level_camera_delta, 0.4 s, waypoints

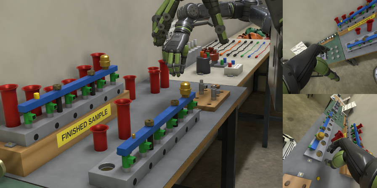R 119 345 1323, -1 100 -2, -54 -2 -84, 28, tips 15 25 124, 23 67 125, 6 69 125, -10 40 66, -21 40 59. L 89 123 717, 0 100 0, 97 0 -24, 96, tips 15 12 123, 21 -106 124, 4 -106 125, -13 -107 122, -28 -104 102. Base. Camera 519, -1 30 95, 100 4 0

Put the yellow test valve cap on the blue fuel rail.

R490622597501500499499t500501500i500501500m500499500r500500501l500499500 L500500500 B500500500
